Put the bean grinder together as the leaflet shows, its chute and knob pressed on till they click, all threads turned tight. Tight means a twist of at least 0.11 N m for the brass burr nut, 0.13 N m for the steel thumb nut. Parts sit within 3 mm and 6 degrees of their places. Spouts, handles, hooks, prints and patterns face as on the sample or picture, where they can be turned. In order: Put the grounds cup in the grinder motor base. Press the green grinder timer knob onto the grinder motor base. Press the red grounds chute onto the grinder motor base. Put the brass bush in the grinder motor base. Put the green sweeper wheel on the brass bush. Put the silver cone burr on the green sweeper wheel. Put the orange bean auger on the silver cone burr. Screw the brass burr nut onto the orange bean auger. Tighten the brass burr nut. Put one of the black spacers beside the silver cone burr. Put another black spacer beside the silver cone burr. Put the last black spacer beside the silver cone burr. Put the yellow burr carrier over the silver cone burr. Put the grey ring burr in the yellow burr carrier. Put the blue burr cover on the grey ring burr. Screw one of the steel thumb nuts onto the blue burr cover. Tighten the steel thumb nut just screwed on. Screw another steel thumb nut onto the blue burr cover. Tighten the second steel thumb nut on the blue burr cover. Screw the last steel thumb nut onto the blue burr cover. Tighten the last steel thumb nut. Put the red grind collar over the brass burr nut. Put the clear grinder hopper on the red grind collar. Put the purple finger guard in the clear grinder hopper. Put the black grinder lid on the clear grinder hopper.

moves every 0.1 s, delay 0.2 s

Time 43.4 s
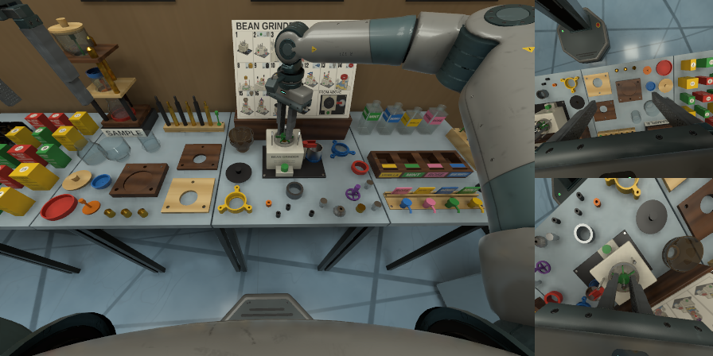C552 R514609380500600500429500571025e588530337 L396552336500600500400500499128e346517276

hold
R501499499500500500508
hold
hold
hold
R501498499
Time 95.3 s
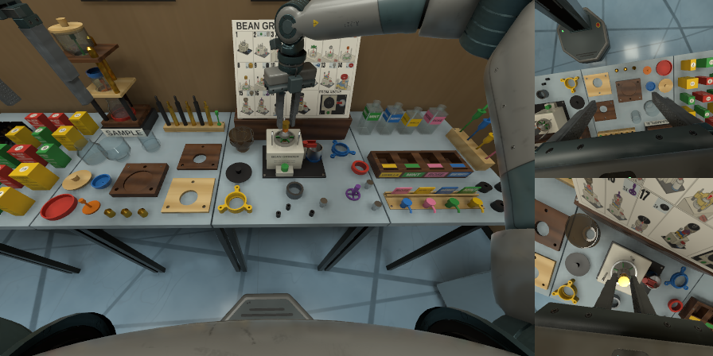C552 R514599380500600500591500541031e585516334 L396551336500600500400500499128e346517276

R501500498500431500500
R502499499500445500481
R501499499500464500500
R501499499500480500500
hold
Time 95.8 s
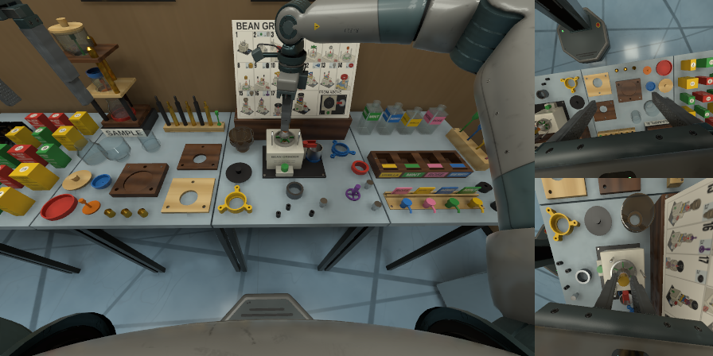C552 R514599380500600500515500599026e587522335 L396552336500600500400500499128e346517276

R501499499500498500500
R501499499500513500500e496496500
R501499499500531500500
R501499499500550500500
R501499499500562500500
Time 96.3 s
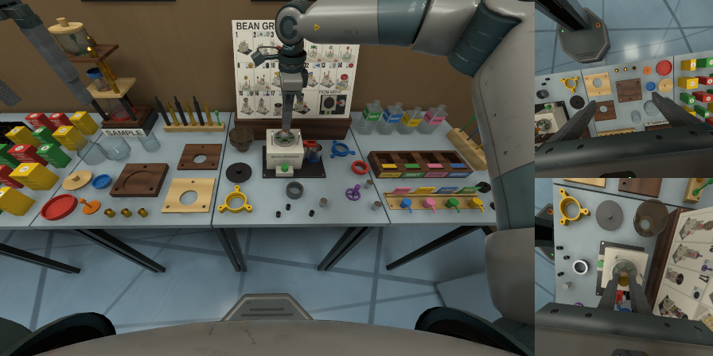C552 R514599380500600500500500600024e587523335 L396552336500600500400500499128e346517276

R501499499500569500500e493486497
R501499499500572500500
R501499499500573500500
R501499499500574500500
R501499499500574500500
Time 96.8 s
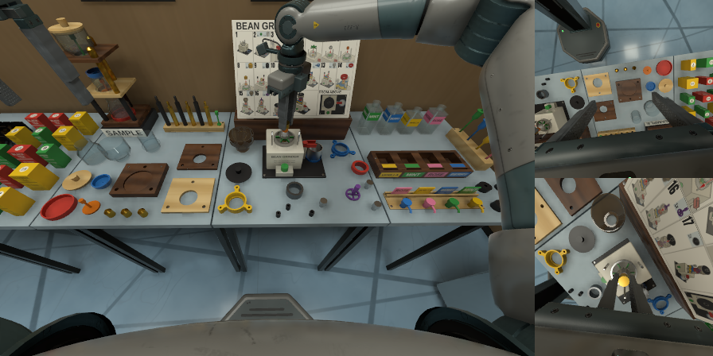C552 R514599380500600500573500569024e585517334 L396551336500600500400500499128e346517276

R501499499500574500500
R501499499500574500500e490484496
R501499499500574500500
R501499499500574500500
R501499499500574500500
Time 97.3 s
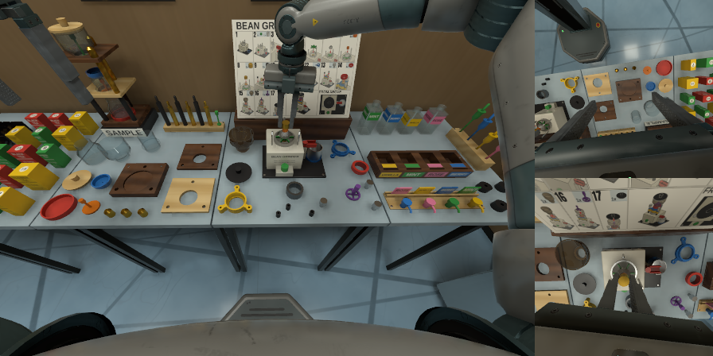C552 R514599380500600500596500473024e583511332 L396551336500600500400500499128e346517276

R501499499501574500500
R501499499501573500500e484481494
R501499499500565500500
R501499499500553500500
R501499499500536500500
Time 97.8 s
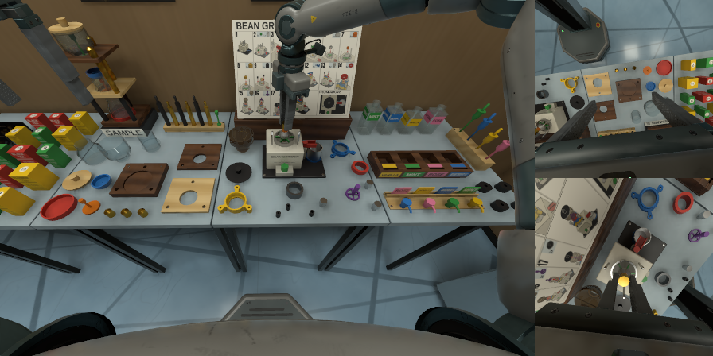C552 R514599380500600500528500404024e579504330 L396551336500600500400500499128e346517276

hold
hold
hold
R501499499500502500500
hold
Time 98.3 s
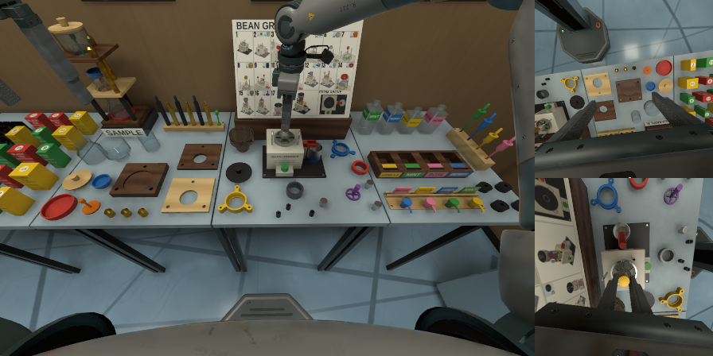C552 R514599380500600500480500402024e575500328 L396551336500600500400500499128e346516276

hold
R501499499500507500500
R501499499500514500500
R501499499500517500500
R501499499500515500500
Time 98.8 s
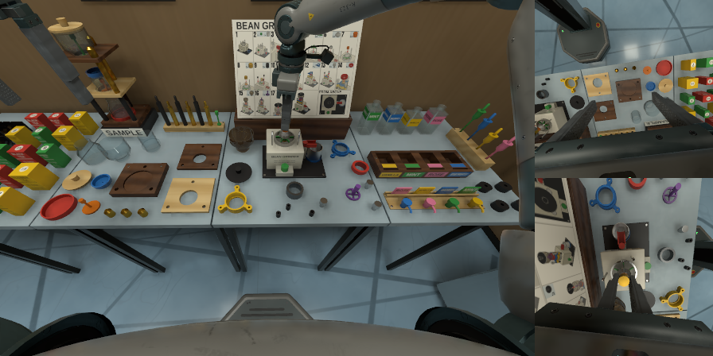C552 R514599380500600500478500403024e575500328 L396551336500600500400500499128e346517276

R501499499500510500500
hold
hold
hold
hold
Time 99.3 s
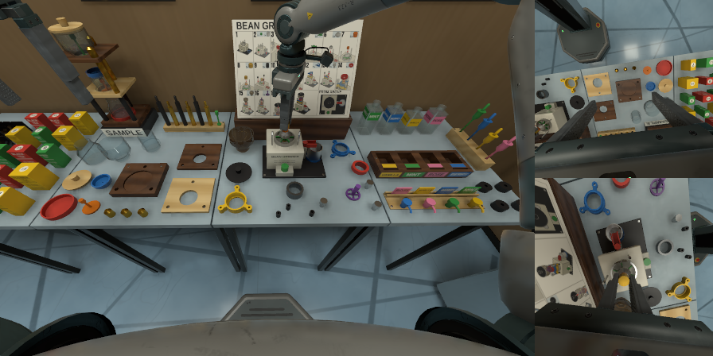C552 R514599380500600500461500408024e574498328 L396551336500600500400500499128e346517276

hold
hold
R502499499
hold
hold
R502499499500501500510
R502499499500501500508
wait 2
R501495499
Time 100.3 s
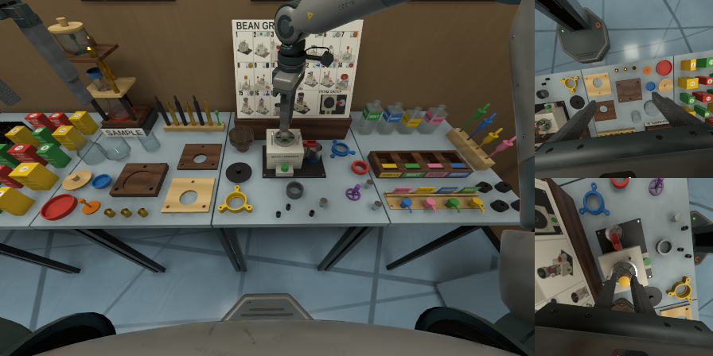C552 R514599380500600500460500408032e574498328 L396551336500600500400500499128e346516276

R501487498
R502477495
R504467489501499500500
R507468480501491501500
R510480469500477500500
R514498460500462500500
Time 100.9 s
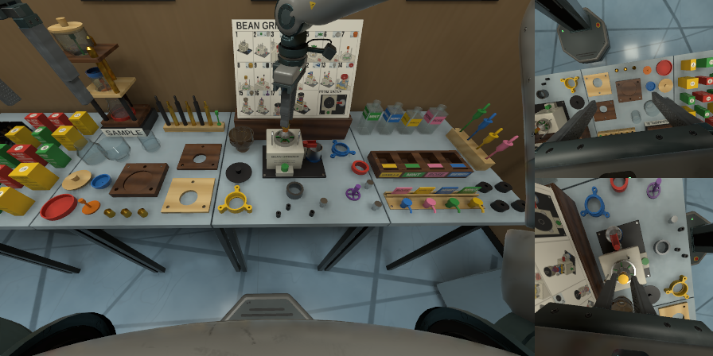C552 R515593379501600500460500408032e575495326 L396551336500600500400500499128e346516276

R517515453499449500500
R518525449499440500500
R518529447499436500500
R517530448500434500500e533519500
R516530449500434500500e530520501
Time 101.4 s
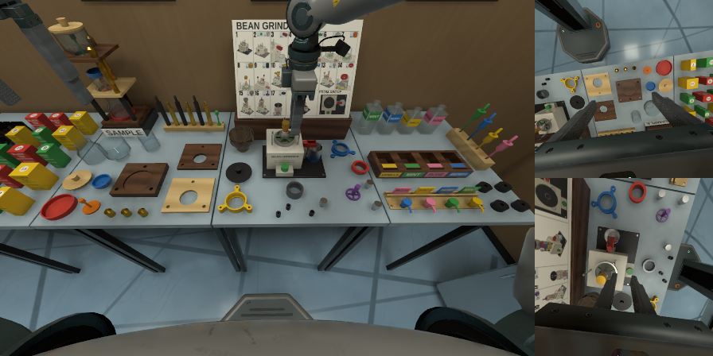C552 R520593364500600500511500401032e587493322 L396551336500600500400500499128e346517276

R516529449500433500500e527522501
R516530449499433500500e526524502
R517531447499434500500e524525502
R519533446499434500500e521526503
R518535446499439500500e518525504
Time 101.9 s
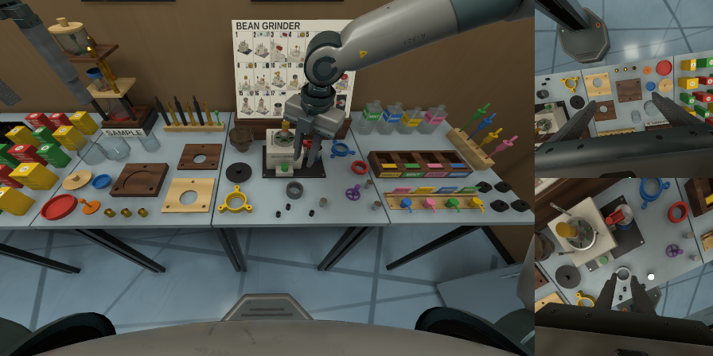C552 R526605343500600501586500449032e600501321 L396551336500600500400500499128e346517276

R517537448499448500500
R514535457500462500500
R510530470500478500500
R506521483
R503513492
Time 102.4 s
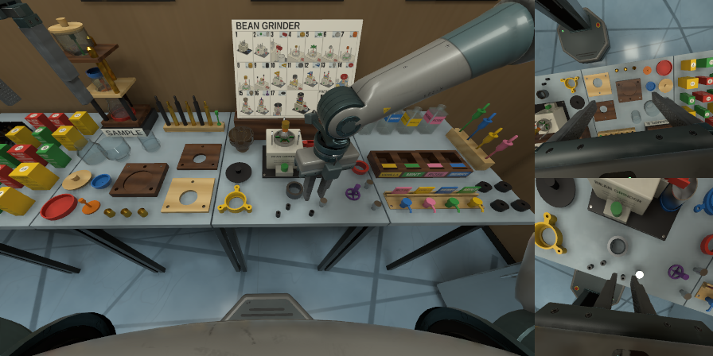C552 R532619323500600500597500526032e606510323 L396551336500600500400500499128e346517276

hold
hold
hold
hold
hold
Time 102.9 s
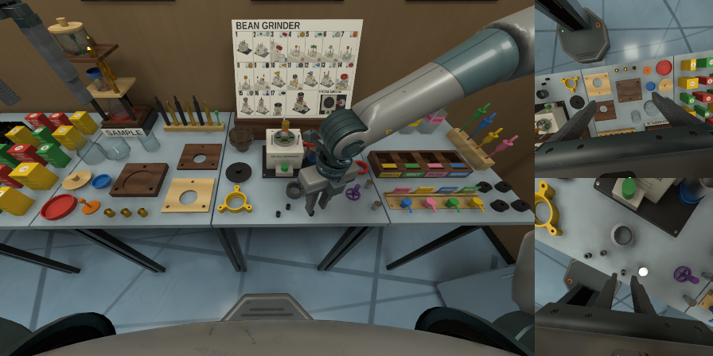C552 R534625319500600500594500534032e607515325 L396551336500600500400500499128e346517276

hold
R500499500
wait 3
R501505499
R500512498
R500520498e496515509
R500524498499499501500e495518509
R501523498
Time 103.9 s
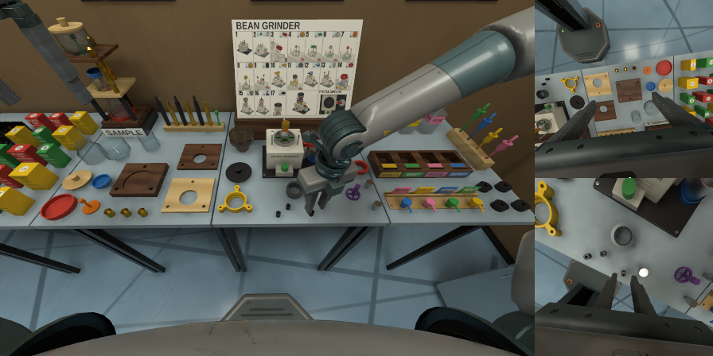C552 R533627319500600500594500534032e606517326 L396551336500600500400500499128e346517276

R501518499
hold
R501504499501500500500
hold
hold
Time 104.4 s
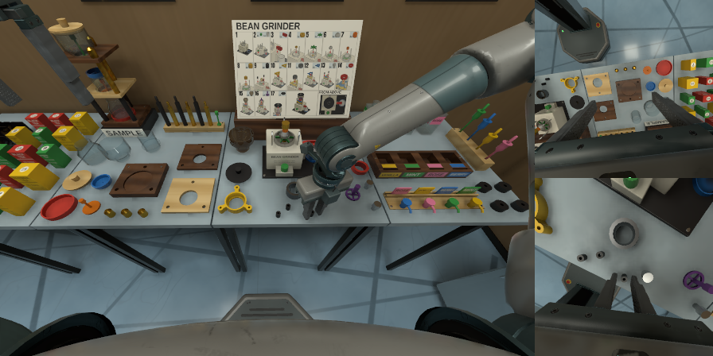C552 R533635319500600499594501535032e605522328 L396552336500600500400500499128e346517276

hold
R501500499500500500480
hold
hold
hold
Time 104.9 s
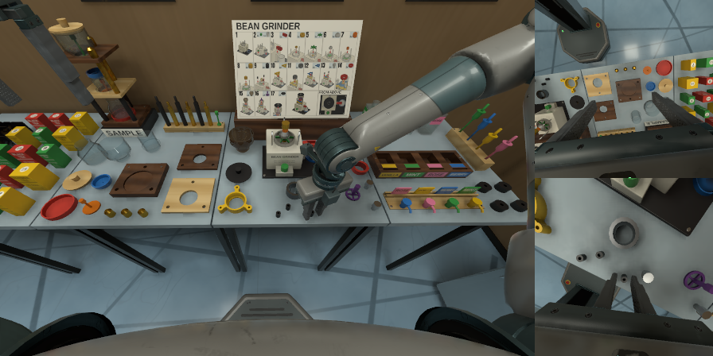C552 R533635319500600500594500535015e605523328 L396552336500600500400500499128e346517276

hold
R501499499500500500497
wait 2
R500492499
R500482501
R500466506
R499452513500499500500e508466483
R497447525500494500500e507465482
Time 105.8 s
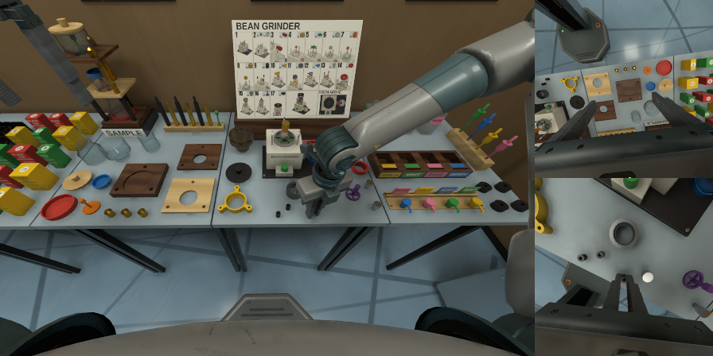C552 R533633319500600500594500535014e605521328 L396552336500600500400500499128e346517276

R495447537500487500500e505470484
R493454549500481500500e502482491
R493460556500477500500e498491497
R492465560500474500500e494498503
R492467561500472500500e490501506
